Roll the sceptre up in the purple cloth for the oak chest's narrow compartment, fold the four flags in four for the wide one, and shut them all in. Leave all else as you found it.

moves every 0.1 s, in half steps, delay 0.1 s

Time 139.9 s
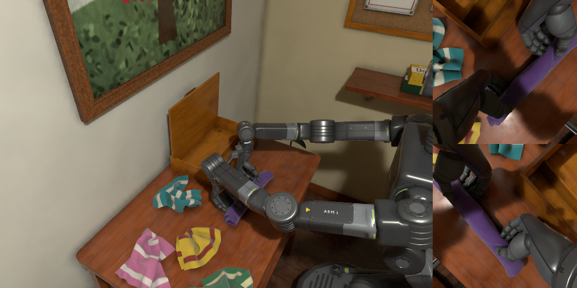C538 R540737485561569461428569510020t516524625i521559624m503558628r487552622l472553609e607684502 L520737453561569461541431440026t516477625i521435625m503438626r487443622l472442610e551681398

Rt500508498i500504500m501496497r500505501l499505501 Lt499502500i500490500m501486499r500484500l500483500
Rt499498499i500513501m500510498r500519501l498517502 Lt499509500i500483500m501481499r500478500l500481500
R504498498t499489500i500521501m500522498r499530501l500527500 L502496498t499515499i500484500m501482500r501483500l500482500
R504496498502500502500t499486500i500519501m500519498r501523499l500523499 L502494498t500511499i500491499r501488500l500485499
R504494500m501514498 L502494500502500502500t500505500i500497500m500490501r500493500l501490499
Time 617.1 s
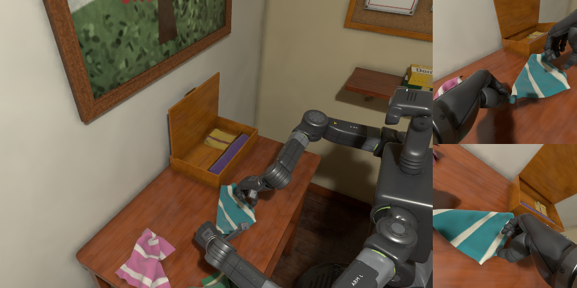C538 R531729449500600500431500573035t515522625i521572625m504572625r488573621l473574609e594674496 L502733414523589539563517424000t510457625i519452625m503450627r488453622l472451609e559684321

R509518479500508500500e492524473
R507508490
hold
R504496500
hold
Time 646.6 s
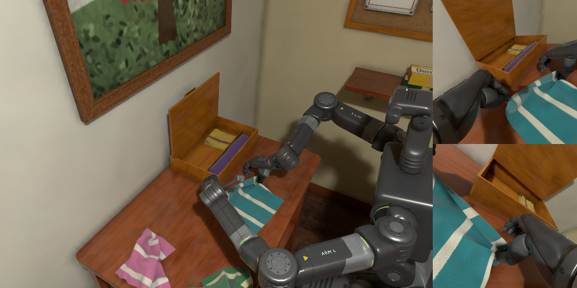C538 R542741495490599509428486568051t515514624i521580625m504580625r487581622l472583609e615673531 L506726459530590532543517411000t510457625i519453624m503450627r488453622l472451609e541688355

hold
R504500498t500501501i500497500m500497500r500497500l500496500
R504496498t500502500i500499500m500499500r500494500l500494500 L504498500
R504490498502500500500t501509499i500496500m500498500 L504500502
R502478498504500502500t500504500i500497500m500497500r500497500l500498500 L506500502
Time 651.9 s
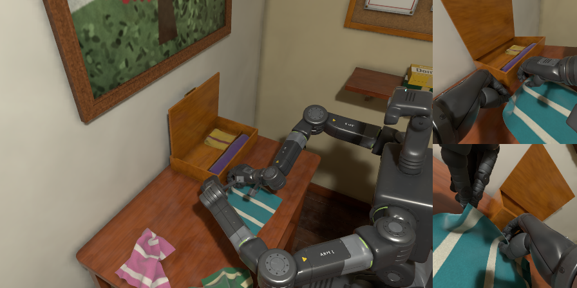C538 R519740485468591527431458559008t515537623i521559624m504560625r487557622l472559609e601678513 L507727460533588533543517411000t510457625i519453624m503450628r488453622l472451609e541689356

R502498500
hold
hold
R506498504m500499500
R508498506500502500500
R511498513500504500500
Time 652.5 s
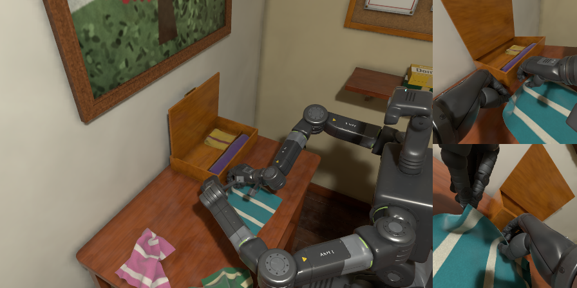C538 R519740485468591527431458559014t515533624i521561625m504562625r487562622l472564609e601677513 L507727460533588533543517411000t510457625i519453624m503450628r488453622l472451609e541689356

R513496515500504500500
R513496515500506500500
R513496515
R513498513500504500500
R513498515500506500500
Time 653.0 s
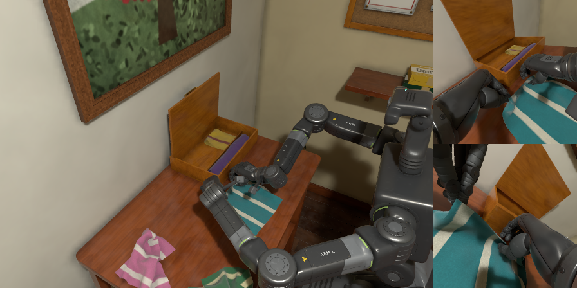C538 R522740488469591528433458561013t515533624i521561625m504561625r487562622l472564609e602677515 L507727460533588533543517411000t510457625i519453624m503450628r488453622l472451609e541689356

R513498515
R515498515500504500500
R515498513500504500500
R515498513500504500500e504494504
R515498513500504500500
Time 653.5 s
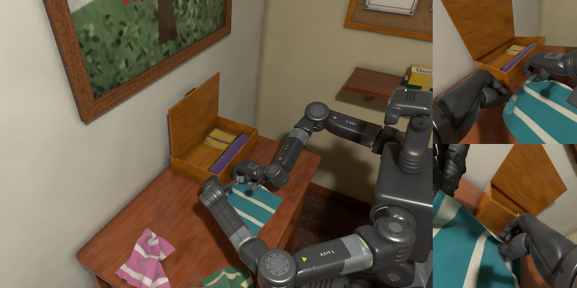C538 R525740492470591529435458564013t515533624i521561625m504561625r487562622l472564609e604677518 L507727460533588533543517411000t510457625i519453624m503450628r488453622l472451609e541689356

R515498513500504500500
R515498513500504500500
R515498513500504500500
R515496513500504500500
R515496513500504500500
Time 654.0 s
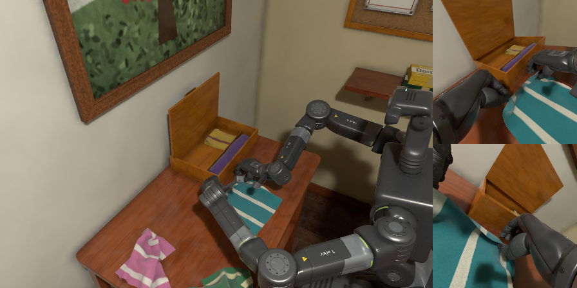C538 R529740495472591530438458566013t515533624i521561625m504561625r487562622l472564609e605676520 L507727460533588533543517411000t510457625i519453624m503450628r488453622l472451609e541689356

R511498511
R508498506500502500500
R506498504
hold
hold
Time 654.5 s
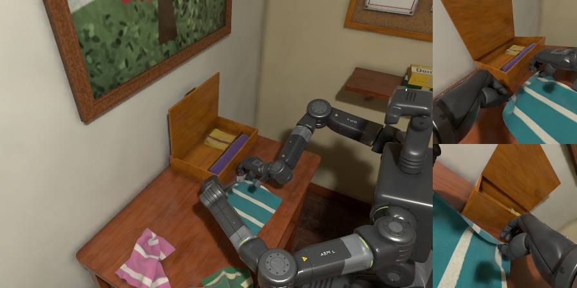C538 R531740497472591531439459568013t515533624i521561625m504561625r487562622l472564609e606676522 L507727460533588533543517411000t510457625i519453624m503450628r488453622l472451609e541689356

hold
R504498502
R506498504
R507498508498500498500
R509498513496500498500
R509498515496500498500
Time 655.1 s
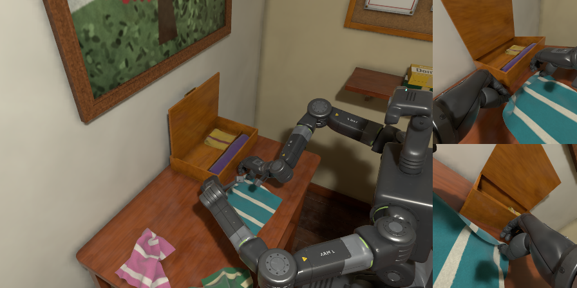C538 R532740498473592530439460568013t515533624i521561625m504561625r487562622l472564609e607676523 L507727460533588533543517411000t510457625i519453624m503450628r488453622l472451609e541689356

R509498513496500498500
R507496510496500498500
R507496508
R506498504
hold
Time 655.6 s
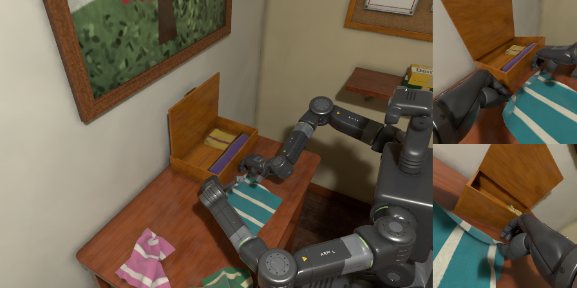C538 R533740501475593528438463569013t515533624i521561625m504561625r487562622l472564609e610676526 L507727460533588533543517411000t510457625i519453624m503450628r488453622l472451609e541689356

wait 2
R502498500496500498500e500496500
R502498500494500494500e502494502
R502498502491498491500
R502500502489498489500
R502500502487498489500
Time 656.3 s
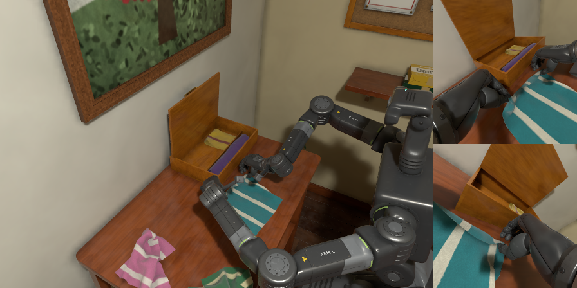C538 R533740501479595524436468570013t515533624i521561625m504561625r487562622l472564609e610675527 L507727460533588533543517411000t510457625i519453624m503450628r488453622l472451609e541689356

R502500500487498487500
R502500500487498487500
R502500502489498489500e506492504
R502500502489498491500
R502498500492498494500
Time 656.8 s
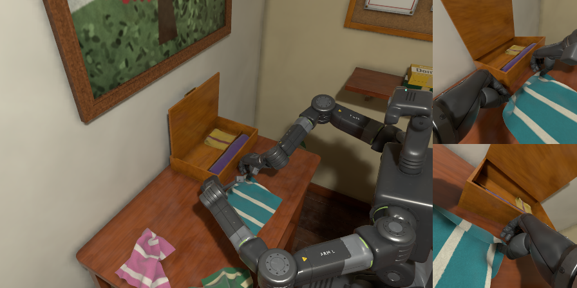C538 R534741501489599512432483572013t515533624i521561625m504561625r487562622l472564609e612674529 L507727460533588533543517411000t510457625i519453624m503450628r488453622l472451609e541689356

hold
hold
Rt500499500r500499500
Rt500503500i500496500m500495500r500495500l500495500
hold
Ri500495500m500495500r500494500l500495500
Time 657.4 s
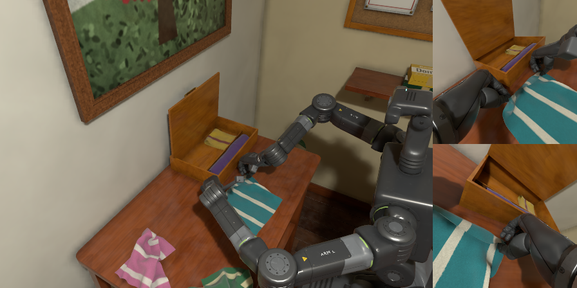C538 R534741500492599509431488572013t515533624i521560625m504560625r487560622l472563609e612674529 L507727460533588533543517411000t510457625i519453624m503450628r488453622l472451609e541689356

Rt499503500i500495500m500495500r500494500l501495500
Rt499503500i500495500m500495500r500494500l500495500
Ri500495500m500495500r500494500l500495500
Rt500503501i500495500m500495500r500494500l500495500
Rt500504500i500494499m500495500l500495500
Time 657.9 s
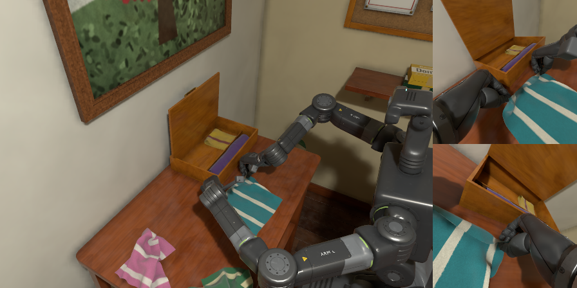C538 R534741500492599509431488572000t515537624i521553626m504552625r487551622l472555609e612674529 L507727460533588533543517411000t510457625i519453624m503450628r488453622l472451609e541689356

Rt500505500l501495500
Rt500507499
Rt501507498
Rt502514495i499492497m501495497
Rt502520492i498488495m501493496
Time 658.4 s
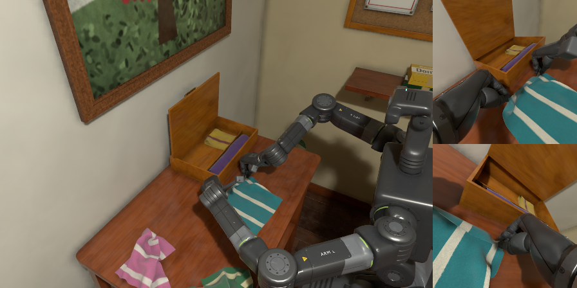C538 R534741500492599509431488572000t514538625i522551626m504549627r487547622l473549609e612674529 L507727460533588533543517411000t510457625i519453624m503450628r488453622l472451609e541689356

Rt502521492m501493496
hold
hold
Ri499487495
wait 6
R504492502498496502500 L504496500500498502500
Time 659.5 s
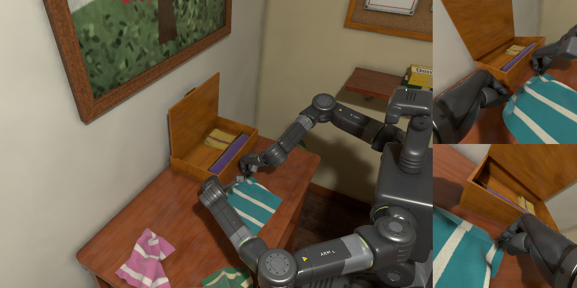C538 R534741500492599509431488572000t514538625i522550626m504549626r487547622l473548609e612674529 L507727460533588533543517411000t510457625i519453624m503450628r488453622l472451609e541689356

R504486502498492502500 L504496500498496506500
R504478502498488502500 L504496498496492508500
R506472502498484504500 L502496498493490510500
R506470502496482504500 L502496498493488510500
R506470504496484504500 L504494500495488510500
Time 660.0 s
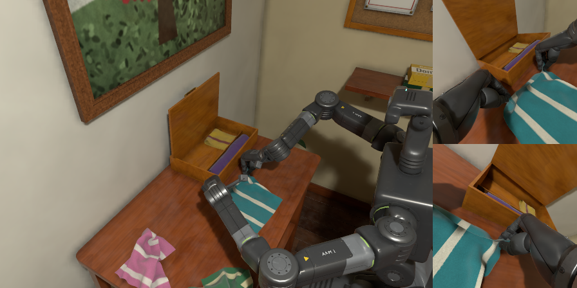C538 R534737501489599506425488565000t514538625i522550626m504549626r487547622l473548609e616672532 L507727460526591532548516414000t510457625i519453624m503450627r488453622l472451609e541687354

R506470502496484504500 L504494500495488512500e500474494
R506470502498484504500 L504496498493490512500
R506476502498486504500 L504496498496492508500
R504482502498490504500 L502496498498494506500
R504490500498494502500 L502496500498496504500
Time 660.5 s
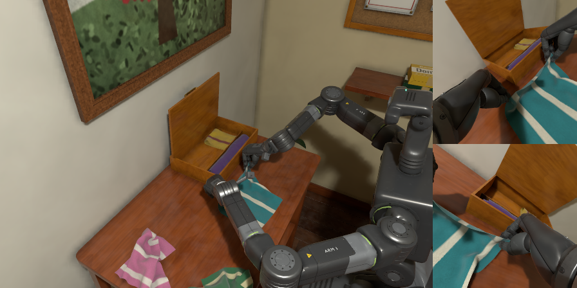C538 R535730501485599502417487554000t514538625i522550626m504549626r487547622l473548609e622670537 L507726459515594530554517418000t510456625i519452625m503450627r488453622l472451609e542681352

R502494500
hold
hold
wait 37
R508486502500498500500 L510486501498496500500
R516472505500496500500e516478507 L518474501496494502500
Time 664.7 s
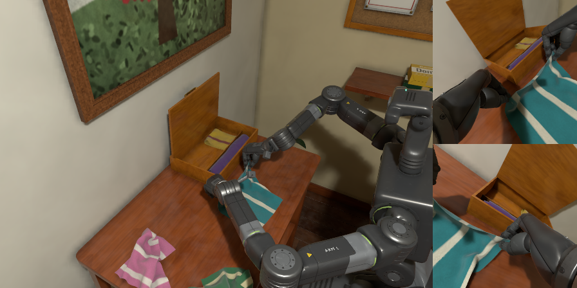C538 R535730501485599501416487553000t514538625i522550626m504549626r487547622l473548609e623670538 L507726459514595529555517418000t510456625i519452625m503450627r488453622l472451609e542680352

R526454508498494500500 L528456504494492504500
R532442508496492500500 L536446504494490502500
R533436510496490500500 L538442506492488502500
R533438510498490498500 L538444506492488504500e504456508
R533438510498490498500 L540442506492488504500e503456512
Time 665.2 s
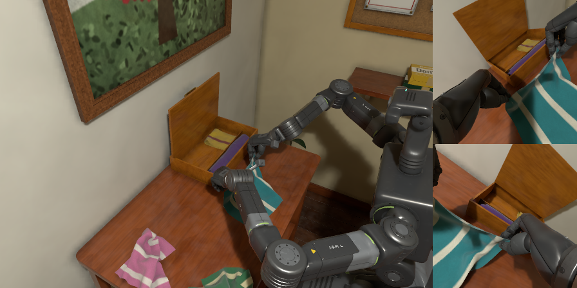C538 R541718503485599498413488548000t514538625i522550626m504549626r487547622l473548609e631663542 L514716460511596525561514422000t510456625i519452625m503450627r488453622l472451609e542673352

R535438510496492500500 L540442504492488502500e505454510
R537440510496492500500 L542446505492488502500e505458514
R541442513498492498500 L546446507494490502500
R547448511498492498500 L552450509494492502500
R551456511496492498500 L554456509496492500500
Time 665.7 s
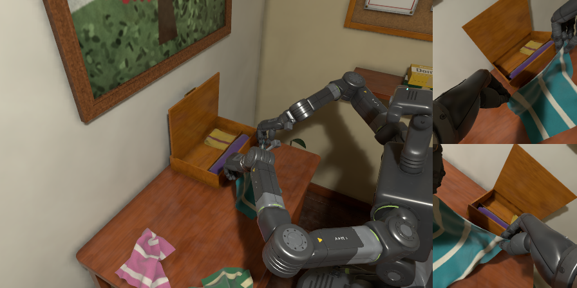C538 R550702506486599495409490541000t514538625i522550626m504549626r487547622l473548609e643657546 L524701461506598520569511428000t510456625i519452625m503450627r488453622l472451609e544661355

R551456511496492498500 L556456509498494500500
R553456511498494500500 L558458510498494500500
R555458511498494500500 L560458510496494500500
R555458511498494498500 L558458510496494500500
R553458513498494498500 L558458510498494500500e514458525
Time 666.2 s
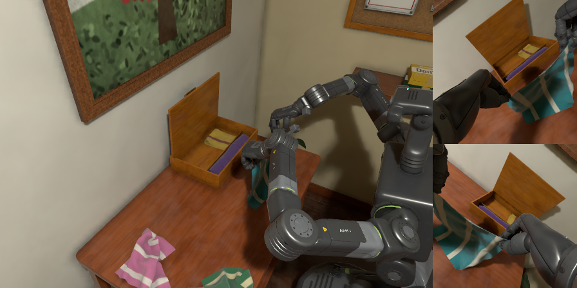C538 R564691509487599492407491535000t514538625i522550626m504549626r487547622l473548609e657656550 L538690464505598517573508433000t510456625i519452625m503450627r488453622l472451609e545653360

R553458511498494498500e548500505 L558460510498494500500
R553460511498494498500e552496503 L558460510496494500500
R555460511498494498500 L559460512498494500500
R561474516498496498500 L561472514
R559482520 L561482518
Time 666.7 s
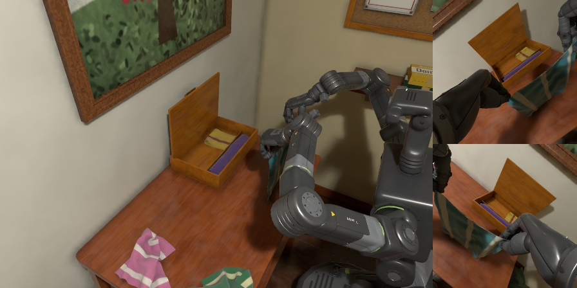C538 R578681512489599489405493530000t514538625i522550626m504549626r487547622l473548609e671656552 L553680467504599516577507437000t510456625i519452625m503450627r488453622l472451609e549642367

R549490517 L551492515498500500500
R535496512 L537496512
R520498505 L520498505
hold
hold
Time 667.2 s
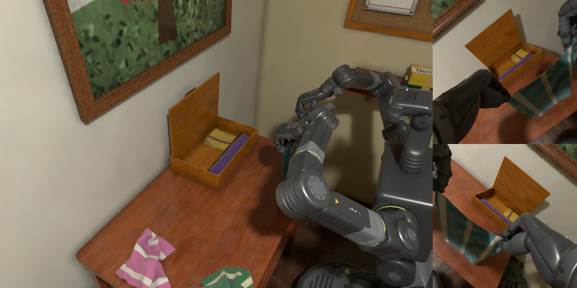C538 R590679517490599489405493530000t514538625i522550626m504549626r487547622l473548609e681661553 L565678471503599515577507437000t510456625i519452625m503450627r488453622l472451609e552637374

hold
hold
hold
R500498496
R500498494 L500498496
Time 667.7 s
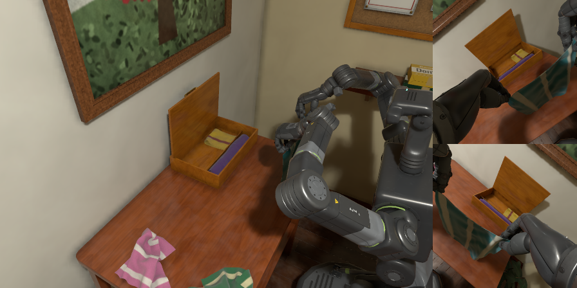C538 R589679517490599489405494530000t514539625i522550626m504549626r487547622l473548609e681661553 L565678471504599515577507437000t510456625i519452625m503450627r488453622l472451609e552637374

hold
hold
hold
hold
hold
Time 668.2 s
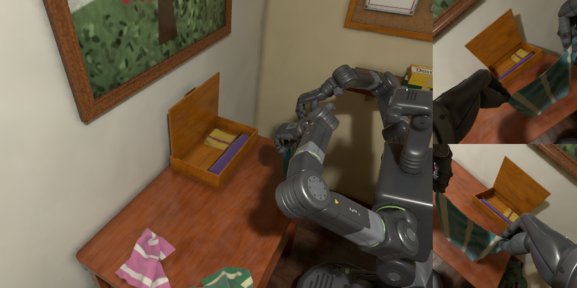C538 R589679516490599489405494530000t514539625i522550626m504549626r487547622l473548609e681661553 L565678471504599515577507437000t510456625i519452625m503450627r488453622l472451609e552637374

hold
hold
hold
hold
hold
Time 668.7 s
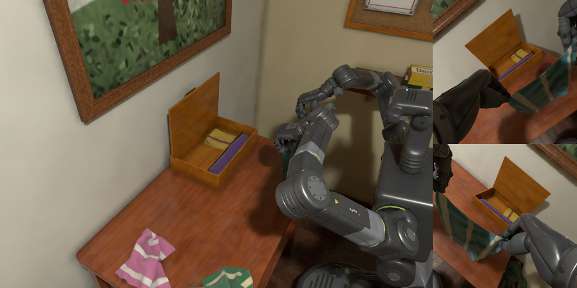C538 R589679516490599489405494530000t514539625i522550626m504549626r487547622l473548609e681661553 L565678471504599515577507437000t510456625i519452625m503450627r488453622l472451609e552637374

hold
hold
hold
hold
hold
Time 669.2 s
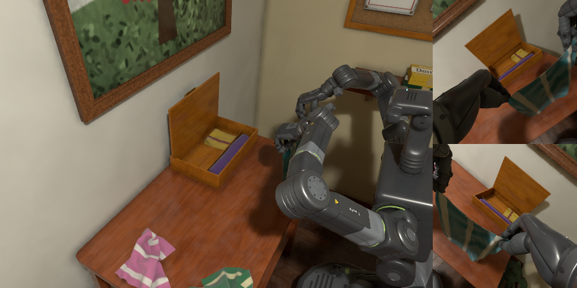C538 R589679516490599489405494530000t514539625i522550626m504549626r487547622l473548609e681661553 L565678471504599515577507437000t510456625i519452625m503450627r488453622l472451609e552637374

hold
hold
hold
hold
hold
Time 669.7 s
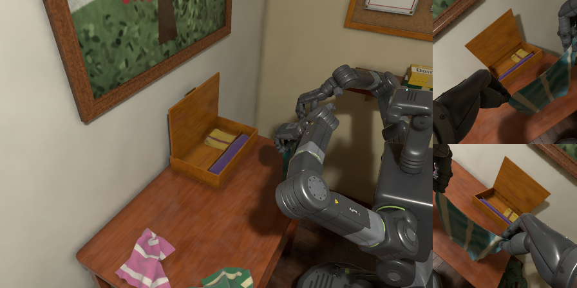C538 R589679516490599489405494530000t514539625i522550626m504549626r487547622l473548609e681661553 L565678471504599515577507437000t510456625i519452625m503450627r488453622l472451609e552637374

hold
hold
hold
hold
hold
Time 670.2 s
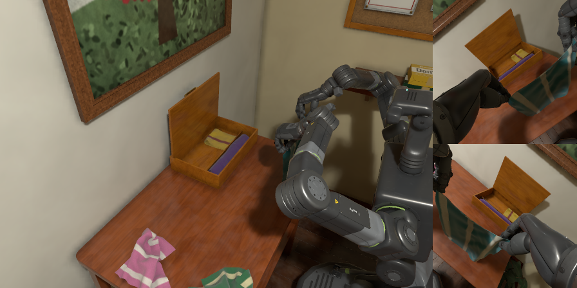C538 R589679516490599489405494530000t514539625i522550626m504549626r487547622l473548609e681661553 L565678471504599515577507437000t510456625i519452625m503450627r488453622l472451609e552637374

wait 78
R500496496502502498500 L500498496502500500500
R500496496504504496500 L500498496504500502500
R500498496506506492500 L500498496504502504500
R500498496509506491500 L502498496506504504500
R498496496509508491500 L502498496506504504500
R498496496511508489500 L500498494506502504500
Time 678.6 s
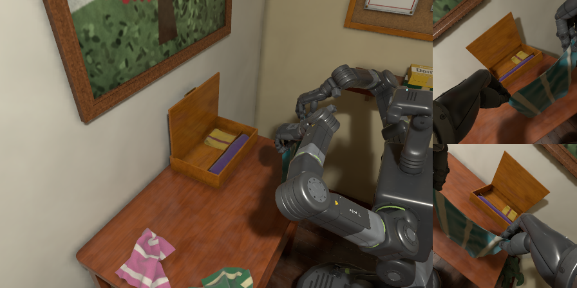C538 R589679516494600493406497533000t514539625i522550626m504549626r487547622l473548609e678658552 L565678471502598518576510436000t510456625i519452625m503450627r488453622l472451609e551638373

R500498496511508489500 L502498494506502504500
R500498494509508489500 L502498496506502506500
R500498494509510491500 L502498496506504506500
R498498496509508491500 L502498496506504504500
R498498496509506491500 L500498496506502504500
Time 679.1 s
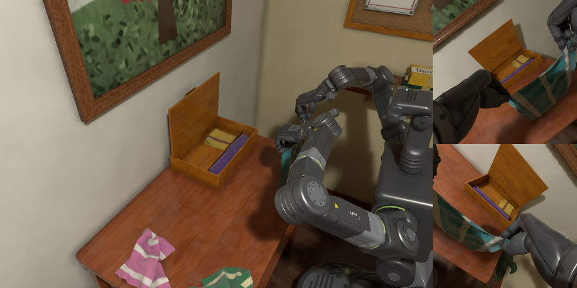C538 R589679516504600501409503541000t514539625i522550626m504549626r487547622l473548609e671652550 L565678470497597522574517435000t510456625i519452625m503450627r488453622l472451609e551638371

R500498496506506492500
hold
hold
hold
hold
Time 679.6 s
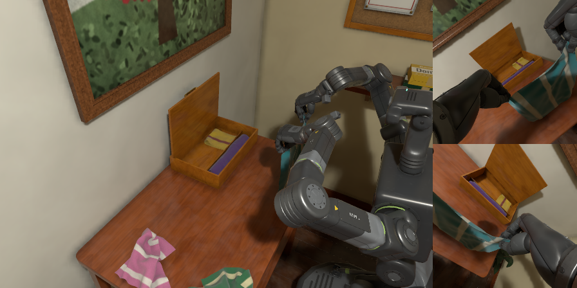C538 R589679516509599505411506544000t514539625i522550626m504549626r487547622l473548609e668650549 L565678470496597525573520434000t510456625i519452625m503450627r488453622l472451609e551639370

R500498498
hold
hold
hold
hold
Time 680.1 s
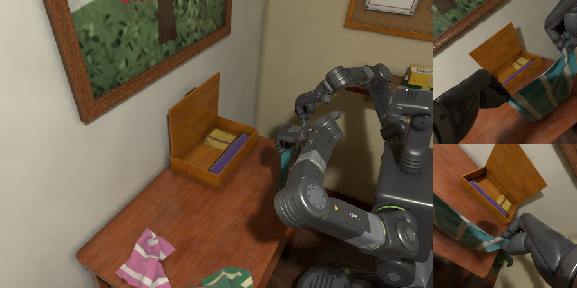C538 R589679516509599505411506544000t514539625i522550626m504549626r487547622l473548609e668650549 L565678470496597525573520434000t510456625i519452625m503450627r488453622l472451609e551639370

hold
hold
hold
hold
hold
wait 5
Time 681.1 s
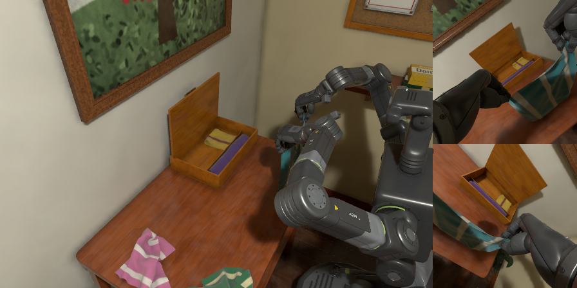C538 R589679516509599505411506544000t514539625i522550626m504549626r487547622l473548609e668650549 L565678470496597525573520434000t510456625i519452625m503450627r488453622l472451609e551639370

hold
hold
hold
hold
hold
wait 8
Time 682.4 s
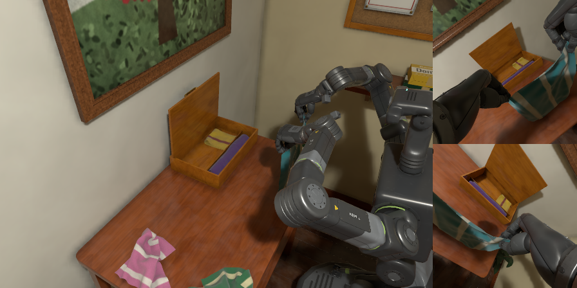C538 R589679516509599505411506544000t514539625i522550626m504549626r487547622l473548609e668650549 L565678470496597525573520434000t510456625i519452625m503450627r488453622l472451609e551639370

hold
hold
hold
hold
hold
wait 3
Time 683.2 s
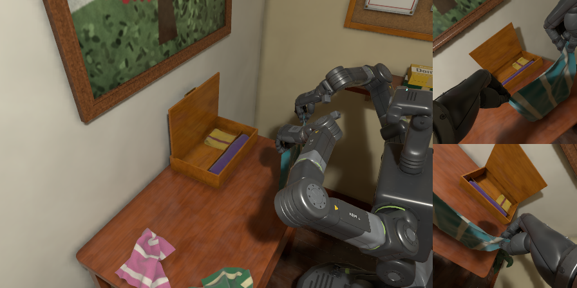C538 R589679516509599505411506544000t514539625i522550626m504549626r487547622l473548609e668650549 L565678470496597525573520434000t510456625i519452625m503450627r488453622l472451609e551639370

hold
hold
hold
hold
hold
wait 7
